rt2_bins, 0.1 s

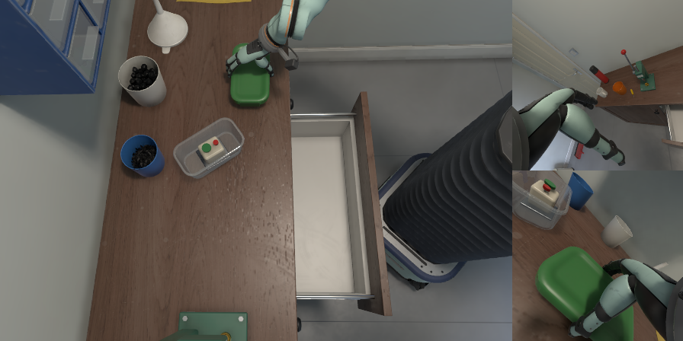R 305 -658 835, 0 0 -100, 70 -71 0, 81, tips 14 -13 102, 17 92 101, 3 91 105. L 467 -27 1311, 0 0 -100, -100 0 0, 81, tips 13 10 103, 18 -89 104, 3 -90 105. Camera 637 -266 1590, -20 -25 -95, -71 70 -4

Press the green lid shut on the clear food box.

0 129 128 138 128 128 126 12 127 127 128 128 128 128 128 127 128 128 128 128 128 128 128 0 128 128 128 128 128 128 128 128 128
